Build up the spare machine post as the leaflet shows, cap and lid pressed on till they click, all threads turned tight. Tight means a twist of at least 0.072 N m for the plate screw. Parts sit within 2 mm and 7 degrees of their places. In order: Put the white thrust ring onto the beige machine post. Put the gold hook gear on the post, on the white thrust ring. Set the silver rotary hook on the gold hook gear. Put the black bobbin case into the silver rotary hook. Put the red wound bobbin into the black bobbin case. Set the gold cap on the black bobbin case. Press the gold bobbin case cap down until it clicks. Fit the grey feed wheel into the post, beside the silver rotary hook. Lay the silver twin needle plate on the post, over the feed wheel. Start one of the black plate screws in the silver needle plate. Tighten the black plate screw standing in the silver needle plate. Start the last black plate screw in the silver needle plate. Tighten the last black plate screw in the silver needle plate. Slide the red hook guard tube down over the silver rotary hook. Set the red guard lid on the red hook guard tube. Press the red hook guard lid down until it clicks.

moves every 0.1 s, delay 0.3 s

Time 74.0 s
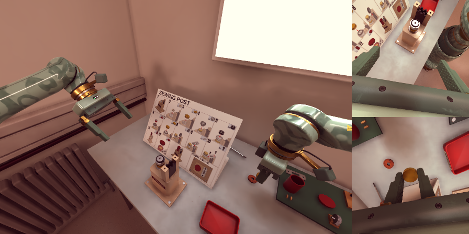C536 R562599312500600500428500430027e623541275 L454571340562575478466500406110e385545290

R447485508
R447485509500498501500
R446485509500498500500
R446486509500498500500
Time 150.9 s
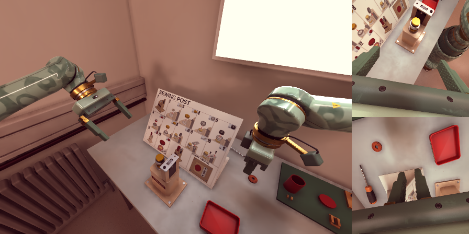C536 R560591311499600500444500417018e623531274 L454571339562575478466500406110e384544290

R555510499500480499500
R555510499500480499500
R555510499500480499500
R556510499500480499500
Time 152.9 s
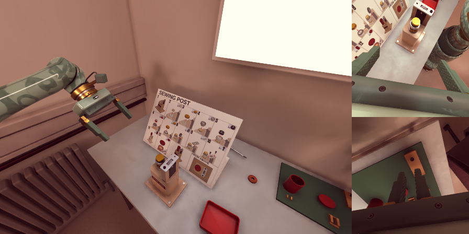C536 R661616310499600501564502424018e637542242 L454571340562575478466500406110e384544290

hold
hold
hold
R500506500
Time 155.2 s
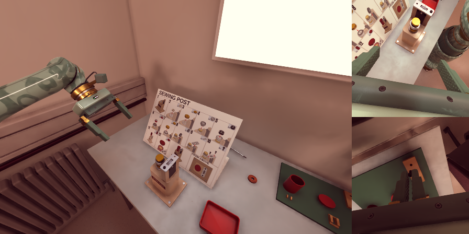C536 R660615310499600501565501424008e637542242 L454571340562575478466500406110e384544290

R447486504500488501500
R444489504500488501500
R443489504500488501500
R443489504499488501500
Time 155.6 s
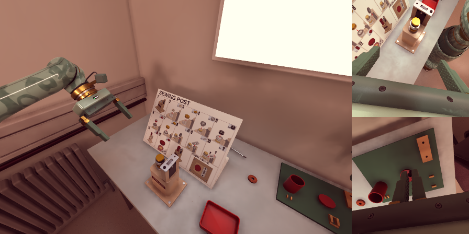C536 R643604312500600501575501434008e638541239 L454571340562575478466500406110e384544290

R443488504499488501500e497490517
R443489505500487501500e496488521
R443489505500487501500e495487523
R444489504500488501500
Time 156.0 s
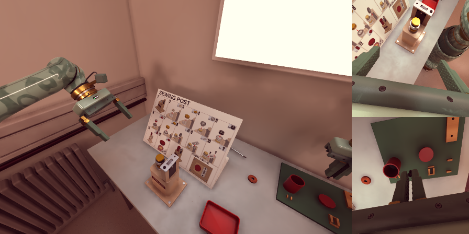C536 R620600313500600500585501447008e637539243 L454571340562575478466500406110e384544290

R444488504500488501500
R443488504500488501500
R443489504500488501500
R443489504500488501500
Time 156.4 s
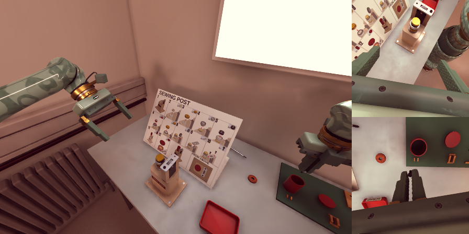C536 R600595315500600500592501461008e635535250 L454571340562575478466500406110e384544290

R443489504500488501500
R443488504500488501500
R443488504499488501500
R443488504499488500500e465486538
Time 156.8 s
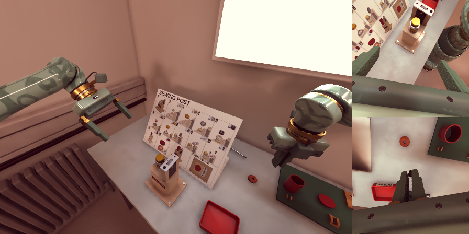C536 R575590317500600500598501480008e626529268 L454571340562575478466500406110e384544290

R443489504500488500500e462485534
R443489504500488501500
R444489504500488501500
R445490504500487501500
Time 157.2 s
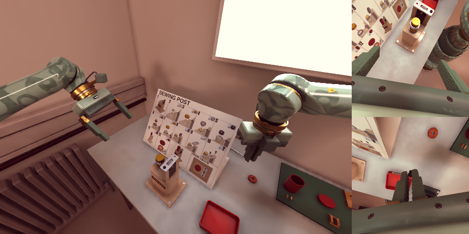C536 R552586318500600499600500496008e612523284 L454571340562575478466500406110e384544290

R446491504500487501500
R446493504500488501500
R445495504500489501500
R446499504500489501500
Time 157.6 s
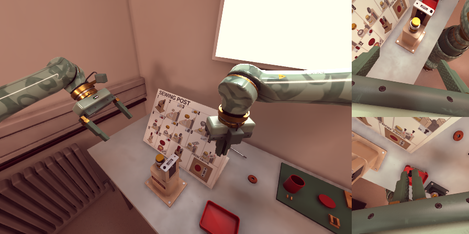C536 R529581320500600499599500514008e594519295 L454571340562575478466500406110e384544290

R450502504501490500500
R464509502501493500500
R479516501500496501500
R492513501
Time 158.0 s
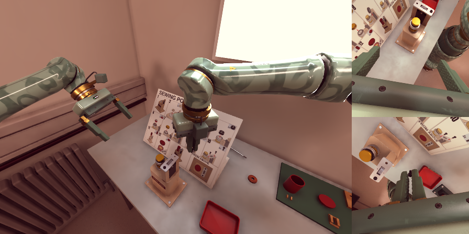C536 R507580322500600498595500530008e574518302 L454571340562575478466500406110e385544290

hold
R500500500
hold
R500500499
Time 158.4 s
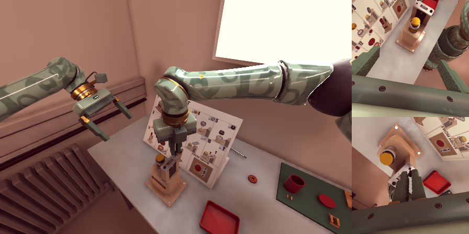C536 R499585322500600498594501535008e569521304 L454571340562575478466500406110e384544290

R500502499
R499503499501500500500
R499503500
R500502500
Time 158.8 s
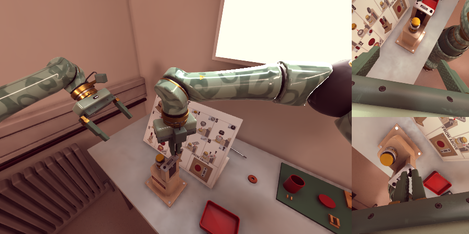C536 R499585322500600499594501535008e569521304 L454571340562575478466500406110e384544290

hold
hold
hold
hold
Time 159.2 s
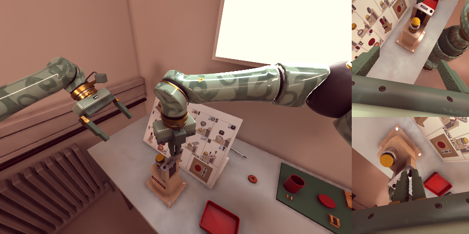C536 R499586323500600499594501535008e569522304 L454571340562575478466500406110e385544290

R500501499
R500503499
R500503499
R500502499
R500501499
hold
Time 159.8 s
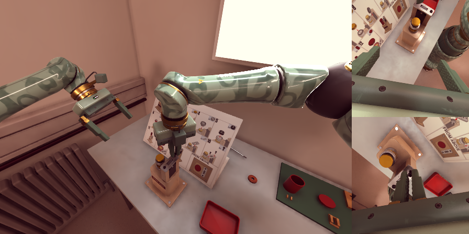C536 R499587323500600499594501535008e569523304 L454571340562575478466500406110e384544290

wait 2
R500502499
R500503499
R500504499
R501506499
R501507499
R501508499
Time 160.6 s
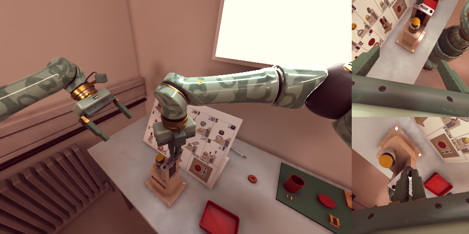C536 R499587323499600500594501535008e569523304 L454571340562575478466500406110e384544290

R501509500
R501509500
R501509500499503500500
R501509500499522500500
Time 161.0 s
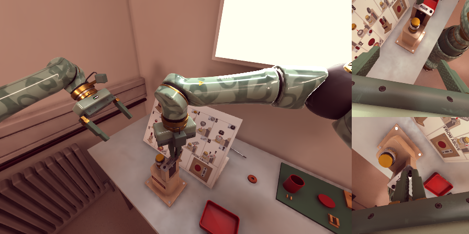C536 R499588322499600500594501535008e569523305 L454571340562575478466500406110e384544290

R501509500500543500500
R500509500500555500500
R500506501500557500500
R501504501500558500500e500514503
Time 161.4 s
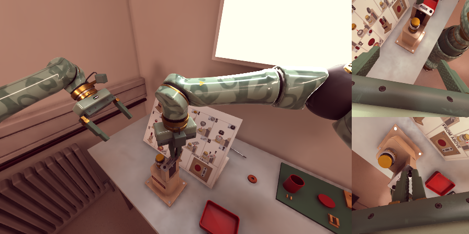C536 R499588322499600499599501515008e569524305 L454571340562575478466500406110e384544290

R501504501500558500500
R501504501500558500500
R501504500500558500500
R501503500500558500500
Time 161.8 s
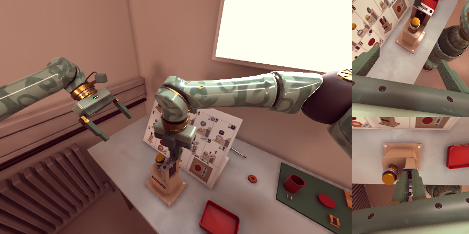C536 R499589322500600499579500439008e570528306 L454571340562575478466500406110e385544290

R501500499500557500500
R501500499500557500500
R501500499500557500500
R501500499500557500500
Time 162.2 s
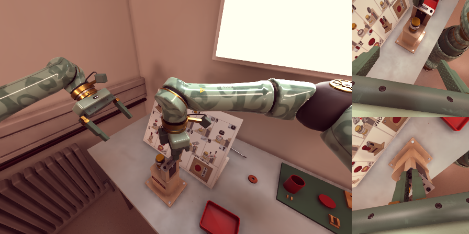C536 R499590322500600499510499400008e570532306 L454571340562575478466500406110e385544290

R501500498500557500500e501514501
R501500498500557500500
R501500499500557500500
R500500499500557500500
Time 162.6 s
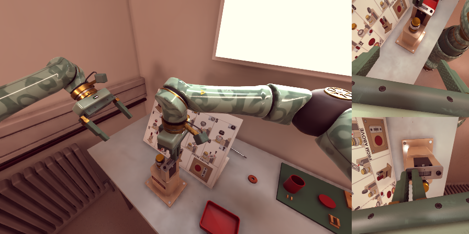C536 R499590322499600500435499424008e570537306 L454571340562575478466500406110e385544290

R500500499500557500500
R501500500500557500500e498516500
R501500500500557500500
R501500500500557501500
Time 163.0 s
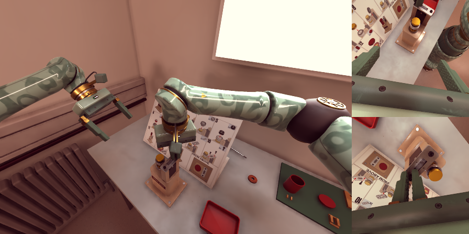C536 R499590322500600500400500496008e570542307 L454571340562575478466500406110e385544290

R502501500500557500500
R502501500500557500500
R502501499500557500500e499507500
R502501499500557500500e500502500
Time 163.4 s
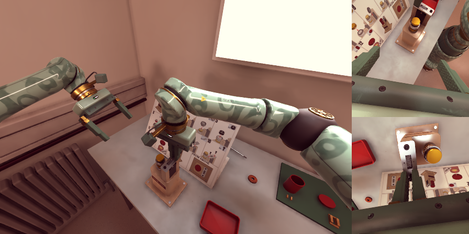C536 R499590322499600500428499570008e569548307 L454571340562575478466500406110e385544290

R502501499499556500500
R501501498499557500500
R501501498500553500500
R501501498500534500500
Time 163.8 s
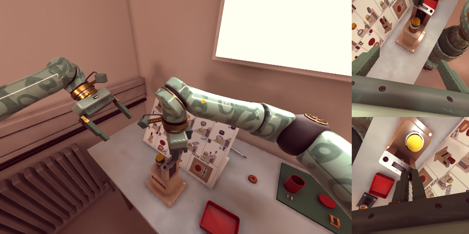C536 R499589322499600500502500600008e569550306 L454571340562575478466500406110e385544290

hold
R501501497499502500500
hold
R501501497499500500510
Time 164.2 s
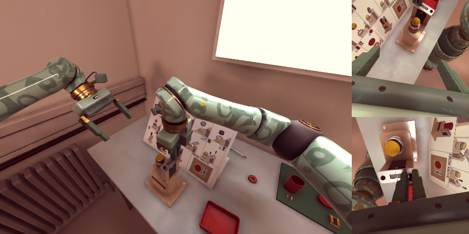C536 R499589323500600500558500581008e568554306 L454571340562575478466500406110e385544290

R501501497499500500507
R500500499
R500500500500499500500
R500500500500496500500
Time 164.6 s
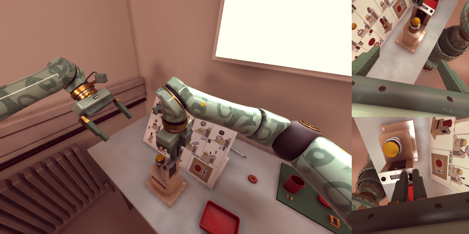C536 R499590322500600499559501581018e568554306 L454571340562575478466500406110e385544290

R500499499500478500500
R500499499500458500500
R500499500501447500500
R500499500500445500500
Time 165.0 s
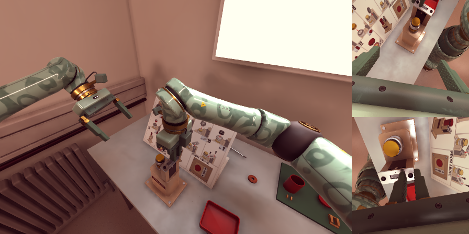C536 R499590322500600499555501584015e568553306 L454571340562575478466500406110e384544290

R500499500500444500500
R500499500500445500500
R500499499500445500500
R500499499500445500500e502490500
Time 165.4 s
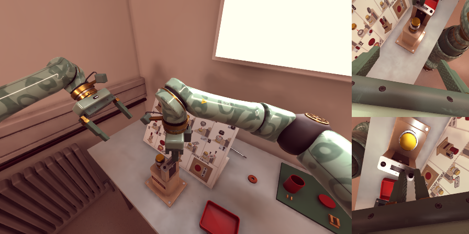C536 R499590322500600499484501599015e569547307 L454571340562575478466500406110e384544290

R500500500500445500500
R501500500500445500500
R501499499500445500500
R500499499500445500500
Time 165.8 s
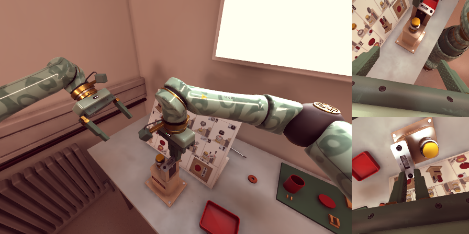C536 R499590322500600499424500565015e570543307 L454571340562575478466500406110e384544290

R500499499500445500500
R500499500500445500500
R500499500500445500500
R500499500500445500500e500493499
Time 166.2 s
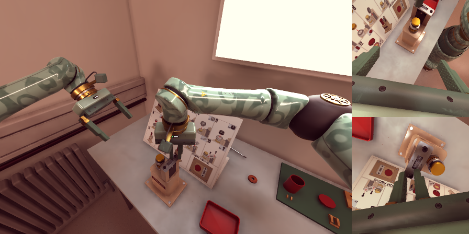C536 R499590322500600499401500483015e570536306 L454571340562575478466500406110e384544290

R500499499500445500500
R500500499500445500500
R500500500500445500500
R500499500500445500500
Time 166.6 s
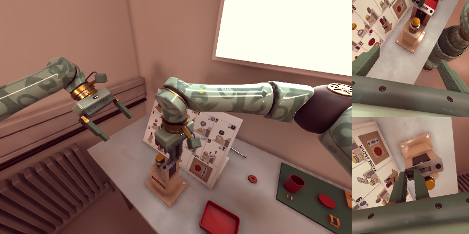C536 R499590322500600499443499418015e570532306 L454571340562575478466500406110e385544290

R500499499500445500500
R500499499500445500500
R500500499500445500500
R500499500500445500500
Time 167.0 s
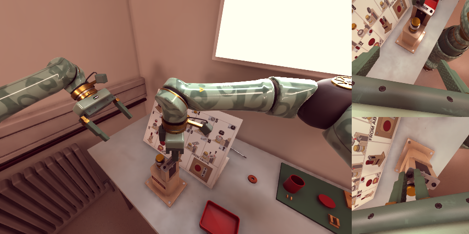C536 R499590322500600499508499400015e570529305 L454572340562575478466500406110e385544290

R500499500500445500500e501496499
R500499500500445500500
R501500499500445500500
R500499499500445500500
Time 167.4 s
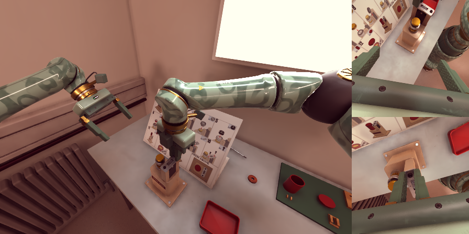C536 R499590322500600500582500443015e569525305 L454571340562575478466500406110e384544290

R500499499500445500500
R500499500500448499500
R500500500500466499500
hold
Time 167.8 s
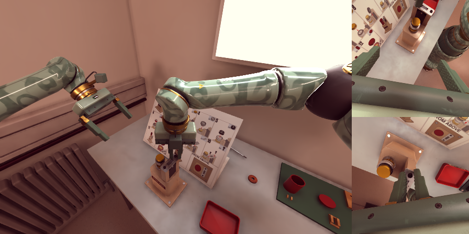C536 R499590322499600499598501519015e569522304 L454571340562575478466500406110e384544290

hold
hold
hold
R500499499500500500485
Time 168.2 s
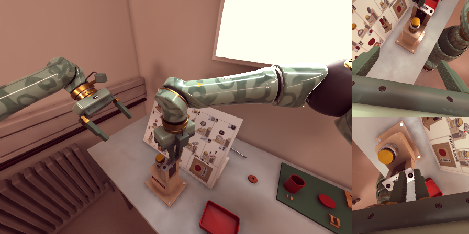C536 R499590322500600499583501555015e568521304 L454571340562575478466500406110e384544290

hold
hold
hold
R500499499500504501500
R500500499500522501500
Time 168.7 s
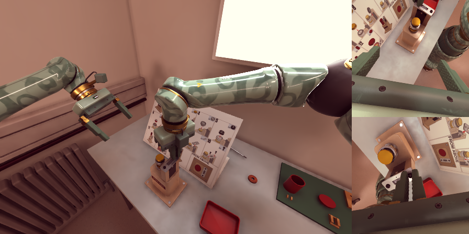C536 R499590322500600499583500555008e568521304 L454571340562575478466500406110e384544290

R500500499500542500500
R500500499500552500500
R500500499500555500500
R500500499500555501500e504510502
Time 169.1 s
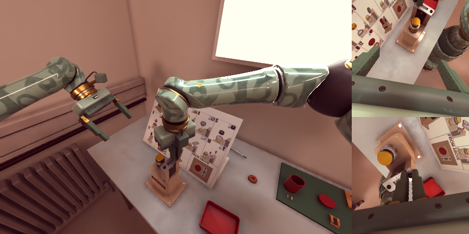C536 R499590322499600499593501537008e568522304 L454571340562575478466500406110e384544290

R500500499500555501500
R500500499500555501500
R500500499500555500500
R500500499500555500500
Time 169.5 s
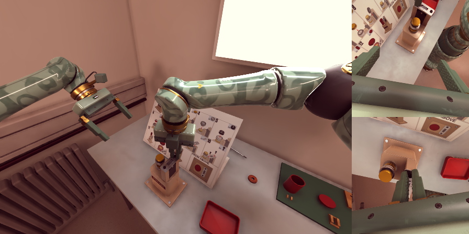C536 R499590322500600500592500461008e569525305 L454571340562575478466500406110e384544290

R500500499500555501500
R500500499500556501500
R500500499500556501500
R500500499500555500500
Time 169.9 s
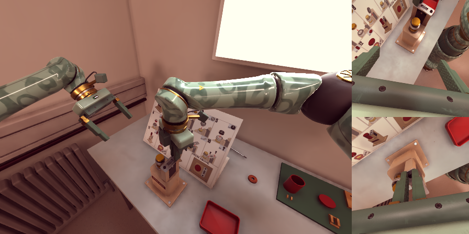C536 R499590322500600500537500407008e570527305 L454571340562575478466500406110e384544290

R500500499500555500500e499512502
R500500499500555500500
R500500499500555501500
R500500499500555501500
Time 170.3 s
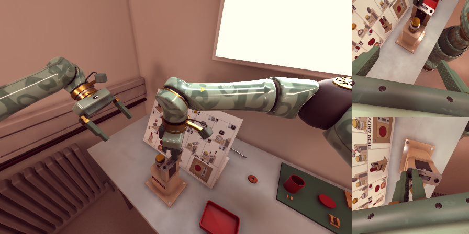C536 R499590322500600500469500405008e570530306 L454571340562575478466500406110e384544290

R500500499500555500500
R500500499500555500500
R500500499500555500500
R500500499500555501500
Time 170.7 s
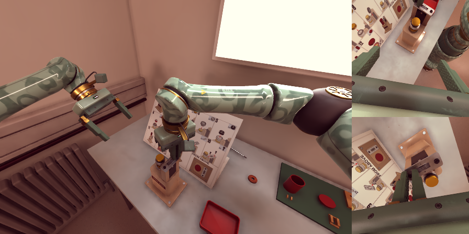C536 R499590322499600500407499464008e570536306 L454571340562575478466500406110e384544290

R500500499500555501500
R500500499500555500500e499516500
R500500499499555500500
R500500499500555501500
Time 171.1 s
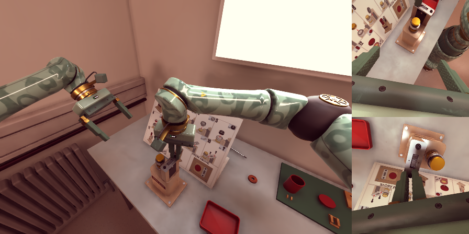C536 R499590322499600500409500541008e570540306 L454571340562575478466500406110e385544290

R500500499500555501500
R500500499500555500500
R500500499499555500500
R500500498500555500500
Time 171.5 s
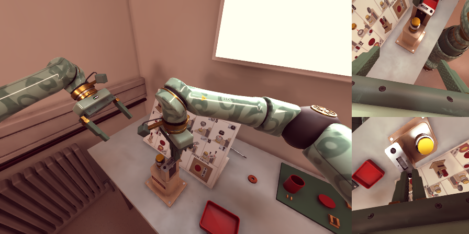C536 R499590322499600500465500594008e570547306 L454572340562575478466500406110e385544290

R500500498500552501500
R500500498500534501500
hold
hold
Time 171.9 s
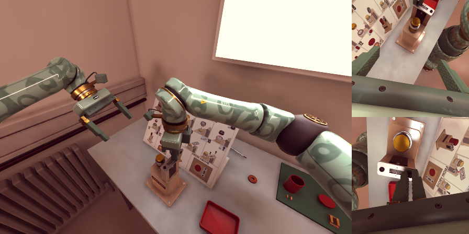C536 R499590322500600500541500591008e568552306 L454572340562575478466500406110e385544290

hold
R500500498499499500510
R500500498499499500507
hold
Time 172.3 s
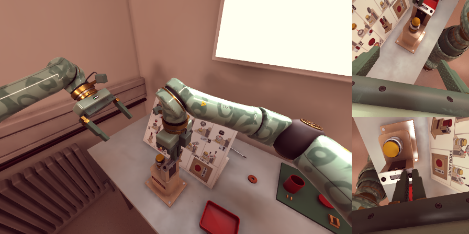C536 R499590322499600500559500580008e568553306 L454572340562575478466500406110e385544290

hold
hold
R500499500
R500499500500488500500
R500500500500467500500e501494501
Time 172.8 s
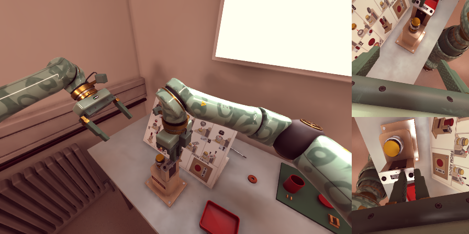C536 R499590322499600499559501581015e568553306 L454572340562575478466500406110e384544290

R501500500500451500500
R501499500501446500500
R500499500501445500500
R500499500500445500500
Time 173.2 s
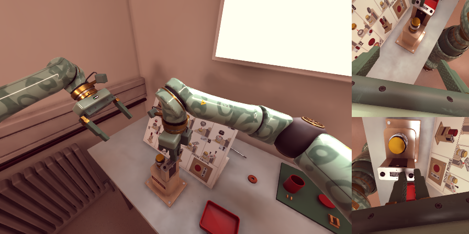C536 R499590322499600499532501595015e568552306 L454571340562575478466500406110e384544290

R500499500500445500500
R500499499500445500500
R500499499500445500500e501489500
R500499499500445500500
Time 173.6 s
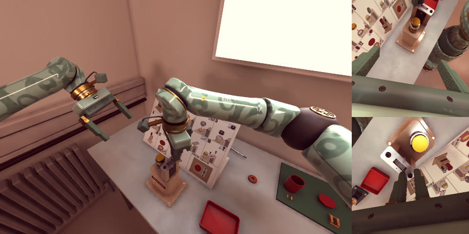C536 R499590322499600499447500585015e570544307 L454571340562575478466500406110e384544290

R500500500500445500500
R500499500501445500500
R500499499500445500500
R501499499500445500500
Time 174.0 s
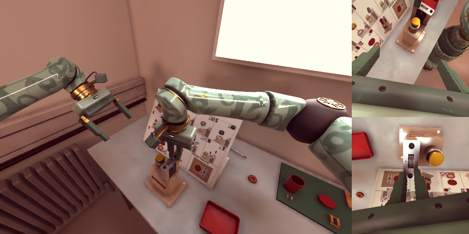C536 R499590322499600499402500522015e570539306 L454571340562575478466500406110e384544290

R500499500500445500500
R500499500500445500500e500492499
R500499500500445500500
R500500499500445500500
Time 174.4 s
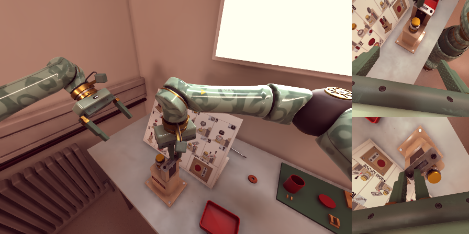C536 R499590322499600499416499446015e570533306 L454571340562575478466500406110e384544290

R500500499501445500500
R500499499501445500500
R501499500500445500500
R500499500500445500500
